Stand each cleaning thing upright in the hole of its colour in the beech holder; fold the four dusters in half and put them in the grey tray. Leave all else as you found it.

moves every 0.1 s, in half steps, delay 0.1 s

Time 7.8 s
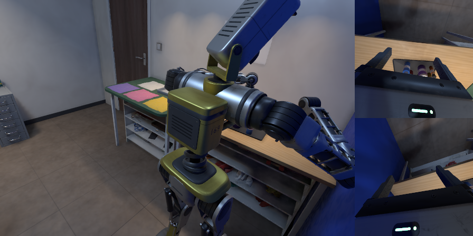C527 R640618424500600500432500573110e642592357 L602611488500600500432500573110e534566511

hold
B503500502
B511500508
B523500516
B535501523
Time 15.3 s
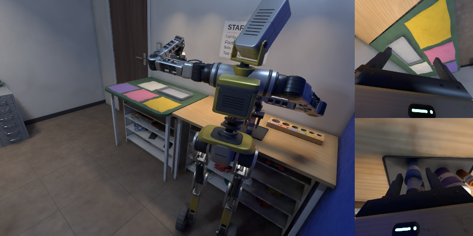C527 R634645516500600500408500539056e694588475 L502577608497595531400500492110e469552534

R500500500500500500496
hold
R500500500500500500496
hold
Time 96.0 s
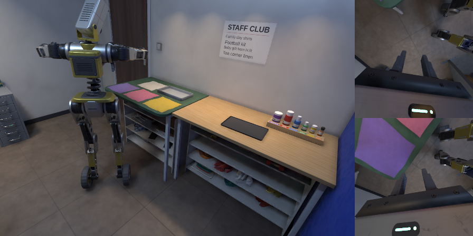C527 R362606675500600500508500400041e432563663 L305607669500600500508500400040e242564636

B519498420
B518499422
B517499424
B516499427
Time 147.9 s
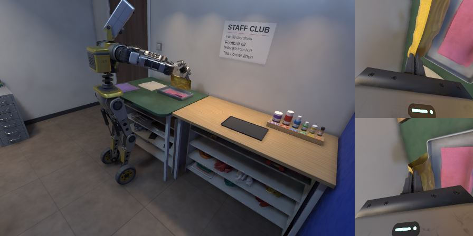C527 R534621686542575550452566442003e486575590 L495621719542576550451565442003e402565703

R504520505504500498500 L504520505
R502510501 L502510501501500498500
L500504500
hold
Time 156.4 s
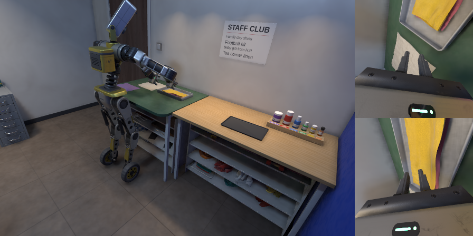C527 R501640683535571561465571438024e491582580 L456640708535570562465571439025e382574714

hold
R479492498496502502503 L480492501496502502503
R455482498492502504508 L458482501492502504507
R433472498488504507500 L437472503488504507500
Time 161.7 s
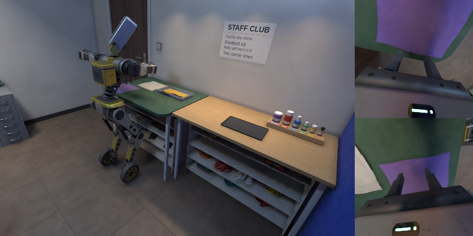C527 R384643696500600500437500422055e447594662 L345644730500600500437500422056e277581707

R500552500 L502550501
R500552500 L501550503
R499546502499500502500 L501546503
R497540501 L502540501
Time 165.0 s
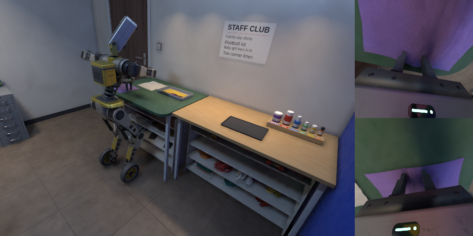C527 R384660696500600500437500422038e446602660 L345660731499600500437500422037e280582711

L498508499
R500506500500500500493 L498508499498500499494
L498506499
hold
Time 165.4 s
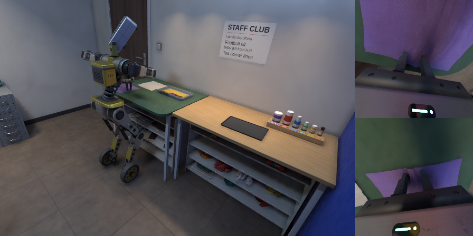C527 R384660696500600500437500422032e446602660 L345660731500600500437500422032e280582711

hold
R502508501500502500493 L498508499500500500493
R502506501
R502506501500500500500
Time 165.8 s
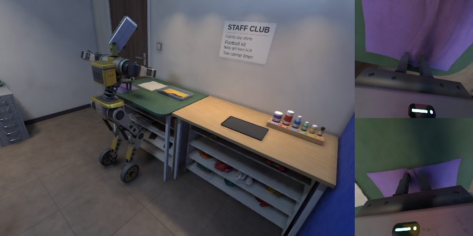C527 R384660696500600500437500422026e446602660 L345660731500600501437501422026e280582710

L498506499
R502508501500500500494 L498506499499500502493
hold
R502506501
hold
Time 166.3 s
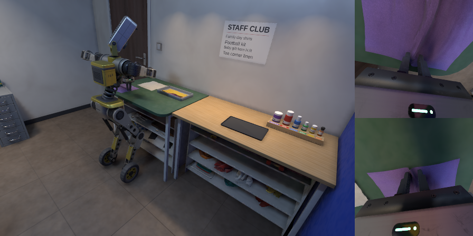C527 R384660696500600500437500422021e446602660 L345660731499600501437500422020e280582711

R502506501500500500492 L497508501498500499493
hold
L497506501
hold
R500508500498500499493 L497508501499500502493
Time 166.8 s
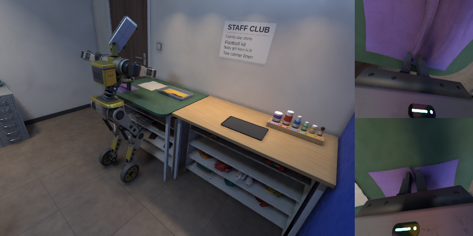C527 R384660696500600500437500422013e446602660 L345660731500600500437500422014e280582710

R500508500498500499493 L497508501499500502493
hold
R500506500 L497508501500500500500
hold
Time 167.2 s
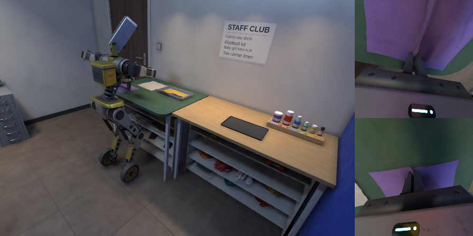C527 R384660696500600500437500422004e446602660 L345660731500600500437500422007e280582711

hold
hold
R500508500
L497506501
hold
L497508501
R500506500
hold
hold
R500508500
hold
hold
R500506500
hold
hold
R500508500
hold
hold
hold
R500506500
hold
hold
R500508500
hold
hold
hold
R500506500
hold
hold
R500508500
hold
hold
R500506500
hold
R500508500
hold
hold
R500506500
hold
hold
R500508500
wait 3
R500506500
hold
hold
R500494500500506500500 L497494501499504502500
R502478501502510501500 L497480501497508501500
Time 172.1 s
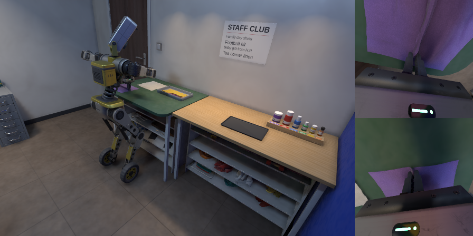C527 R384660696500600500437500422003e446602660 L345660731500600500437500423007e280582710

R502458501502506501495 L498460499498506499495
R502444501 L499444497
R502432501 L497434498500498500500
R502426501500498500500 L498426499
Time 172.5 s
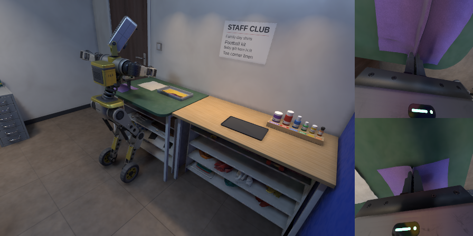C527 R384650697500600501434500425003e447597661 L345650730500600500434500425003e277581708

R502422501500496500500 L498422499500496500500
R504422501498496499500e504444508 L499422497
R511424502e508432506 L505424496502496501500
R519428501501498498500e517428500 L516428498
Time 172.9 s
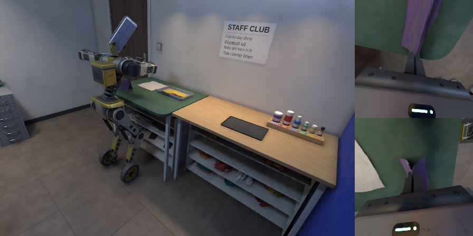C527 R385633697500600500436500423003e448586663 L345633730501600500436500423003e277580707

R540440498505498496500e534434489 L538442497504498498500e511492515
R560456497506498495500e548456479 L557456495506498495500
R571474495507498493500e554476474 L571474495508500496500
R577490494507500493500 L577490497509500494500
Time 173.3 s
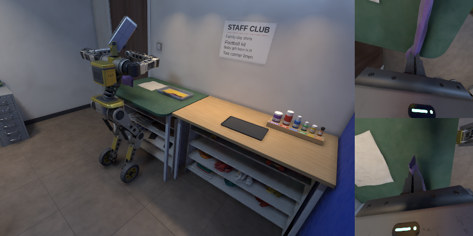C527 R395621697502600504437505422003e457576659 L354621729503600504437505422003e284577715

R581496495508500491500 L580496496508500491500
R582498493508500491500 L581498495508500491500
R582498493508502491500 L581498495510500492500e561476539
R579498494508502491500 L580500496510500492500e566478535
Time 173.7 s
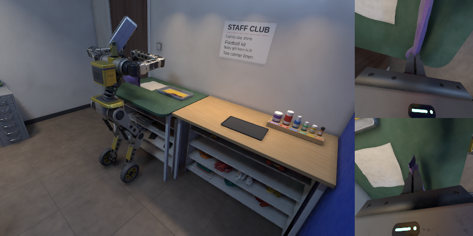C527 R412620695508599511438514423003e470575651 L372620728508599510438513423003e297573724

R579498494508500491500 L580498496510500492500
R579498494508500491500 L580500496510500492500
R581498495508502491500 L580500496510500492500
R579498494508500491500 L580500496510500492500
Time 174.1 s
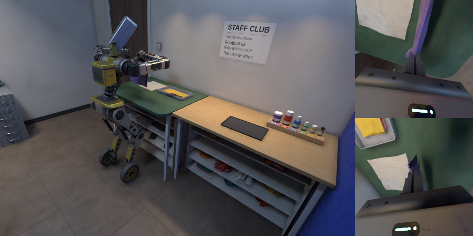C527 R430619694514597518438523425003e481575640 L389619726513598517438522424003e313570730

R579498494510500492500 L582498498511500491500
R579498494510502492500 L582498498511500491500
R579498494508502491500 L580498496510500492500
R579498494508500491500 L580500496508500491500
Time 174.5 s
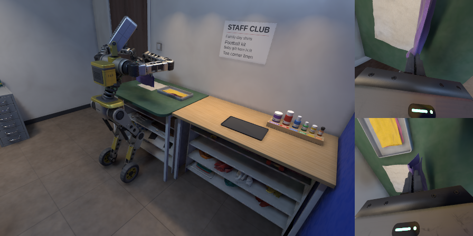C527 R447619692520595524439531427003e489575628 L407618725519595524440531426003e330568733

R581498492508500491500 L580500496508502491500e570490500
R581498492508500491500 L580498496510502492500
R579498494510500492500 L582498498510500492500
R581498495510502492500 L582500498510500492500
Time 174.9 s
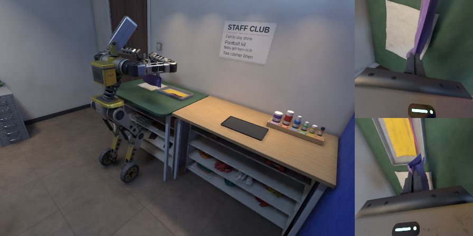C527 R464618691525592531442540429003e494577615 L425618724525592530441539429003e345567732

R581496495510502492500 L579498498511500491500
R579496494508500491500 L579498498511500491500
R579496494508500491500 L579500498510500492500
R581498492508502491500 L582500498510500492500
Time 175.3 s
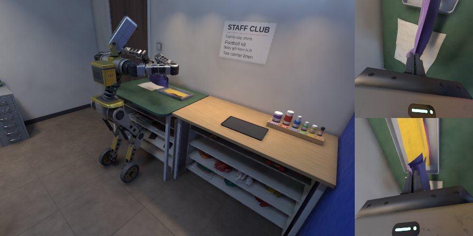C527 R482617689531588537444548432003e497578604 L442617722530588536444547432003e360567729

R581498492510502492500 L582500498510500492500
R579496494510500492500 L579498498510500492500
R581496495510500492500 L579498498510502492500
R581498495508500491500 L580500499511502491500
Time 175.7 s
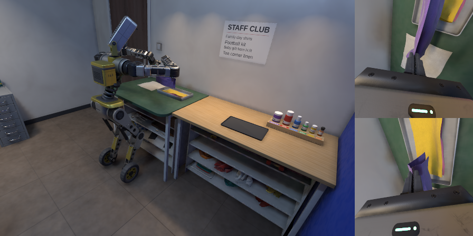C527 R499617688536583543447556436003e498580594 L460617721535584542447554435003e374568722

R579498494508502491500 L580500499511500491500
R579496494510502492500 L579500501510500492500
R579496494510500492500 L580498499510500492500
R579498494508500491500 L579498498510500492500
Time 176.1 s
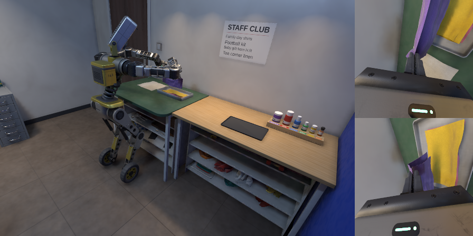C527 R517616686540578548450563441003e498581588 L477616720540579547450562439003e388570711

R572500494508502491500 L572500501510500492500
R563502497509502494500 L564504502510500492500
R548512501507500493500 L546514507510500492500
R531522504506500495500 L531524511509500494500
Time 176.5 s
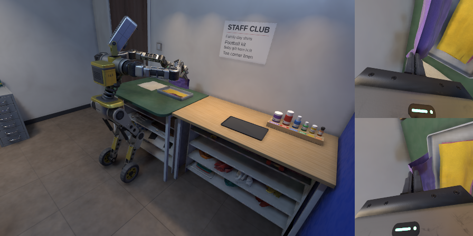C527 R532617685545573553453569445003e498583585 L492617719544573552453568443003e397574700

R515524506505500496500 L517524514507500497500
R508518506 L507520512504500498500
R503510502501500498500 L502512508
hold
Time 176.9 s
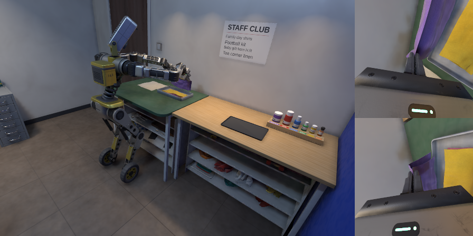C527 R535621687546570555455572447003e497585586 L496621720546570554455571446003e399577698

L499500502502500501500
hold
hold
hold
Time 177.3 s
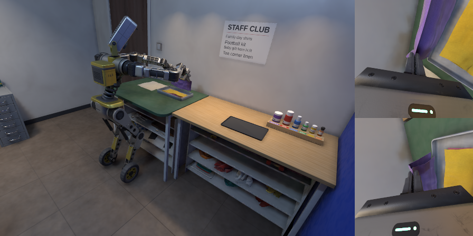C527 R535621687546570555455572447003e497585585 L496621720546570555455571447003e399577698

hold
hold
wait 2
R498506496 L496506499
R496512495498502499500 L493512495503502499500
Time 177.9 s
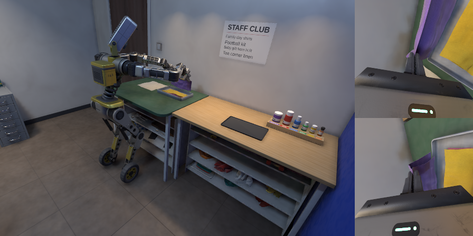C527 R535621687546570555455572447003e497585585 L496621720546570555455571447003e399577698

R494518491 L490518493
R489522488 L488522489
R487526484 L486528485500498500500
R488528482 L484530484
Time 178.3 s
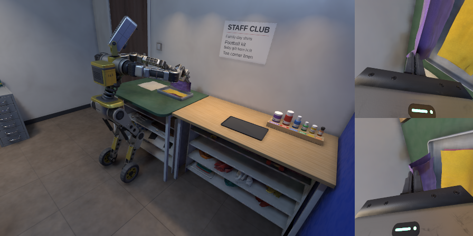C527 R533625685547570554455572447003e497586583 L494625718547569555455572448003e397578700

R486530481e497498476 L484530482
R485528480503500499500 L482530480
R483526479 L482528480
R481530478500500500500 L482528480
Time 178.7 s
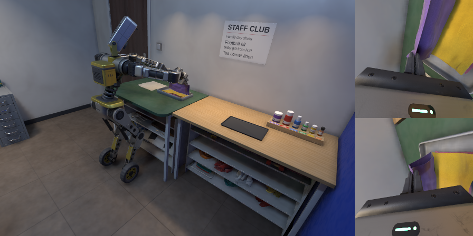C527 R530632680547569555455572447003e496587578 L490632714547569555455572447003e396580702

R484528477 L482528480
R484528477 L480528479
R481528478 L480526479
R481528478 L480526479
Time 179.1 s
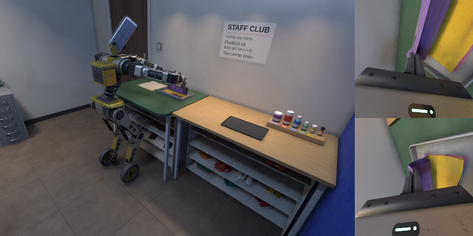C527 R526638676547569555455572447003e495588574 L486638709547569555455572447003e395582704

R482526476 L480526479
R482526476 L480526479
R482526476 L480526479
R482526476 L480526479
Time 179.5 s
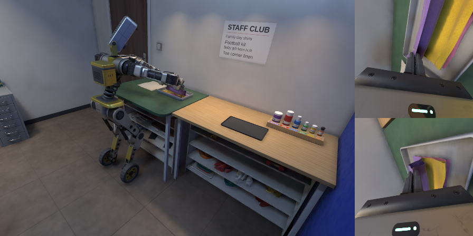C527 R522643671547569555455572447003e494589570 L482643705547569555455572447003e394584705

R484524477 L482524480
R486522481 L485522483
R487518484 L487518487
R490514486 L489516488
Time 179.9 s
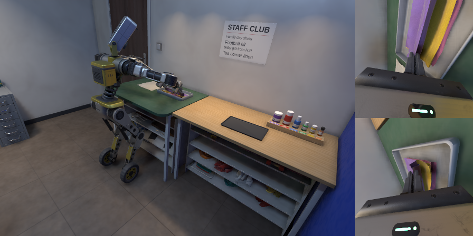C527 R518648667547569555455572447003e493589567 L479648700547569555455572447003e394586704

R493512488 L491510492
R496508492 L495506494
L497504498
R501502498
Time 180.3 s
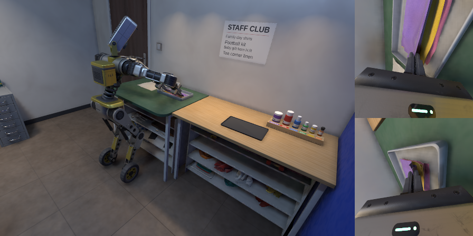C527 R517650665547569555455572447003e492589566 L477650699547569555455572447003e394587704

hold
hold
R501500498500500500521 L500498500502498501522
R499498497 L498498499
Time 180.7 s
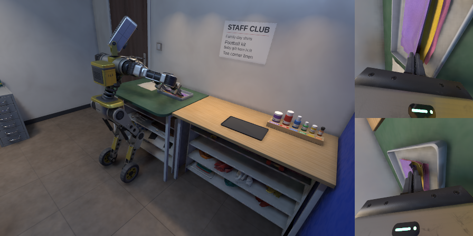C527 R517650665547569555455572447003e492589566 L477651699546569556455572447022e394587704

R498496496 L499494494500500500500
R496492495 L496492492
R491488492 L492488490
R488484489 L491484489
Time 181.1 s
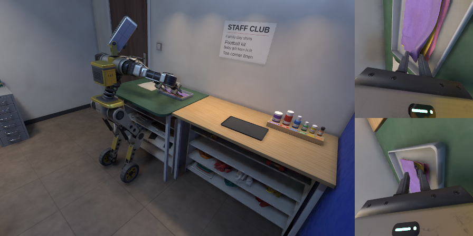C527 R516649663547569555455572447024e492588564 L476649697546569556455572447025e394586705

R487482487 L489482485
R487478484 L487480484
R484476482 L485476480
R483474479 L481472478
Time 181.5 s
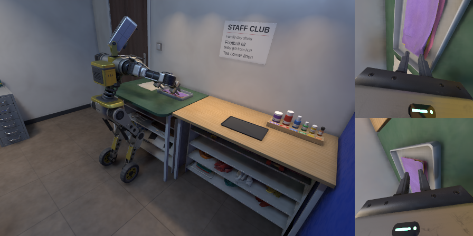C527 R513644660547569555455572447024e490586560 L473644694546569556455572447025e394583705

R483472479 L481474478
R482474480 L484476482
R486482485 L487482487
R493490493 L494488491
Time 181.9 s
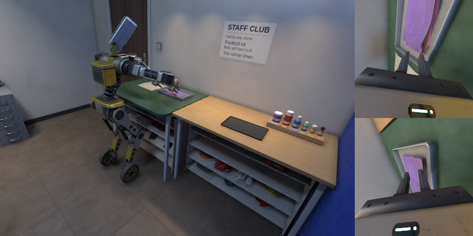C527 R509639656547569555455572447024e488584555 L469639690546569556455572447025e393580706

R498496496 L498494496
hold
L500500500
hold
R498500503499500502504 L499500502500500500503
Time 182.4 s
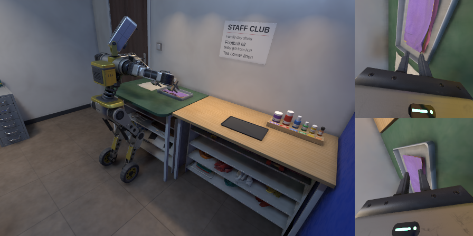C527 R509638655547569555455572447024e488583555 L469638689546569556455572447025e393580706

R489496517495500504500 L489498517496500502500
R479492534491500506510 L478494536491500506506
R466492554489500509500 L467492555489500509500
R457490567488500511517 L459490567485500511507
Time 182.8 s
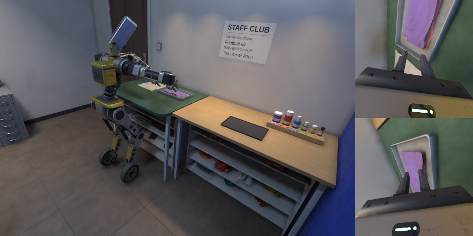C527 R504637662543574551452567443028e492586564 L464637696543574552452568444034e388578713

R454488571485498511500e531508601 L456488572484500513500
R453486572484498513506 L455486573484500513506
R453486572484500513500 L456486572484500513500
R453488572484500513505 L456490572484498513505
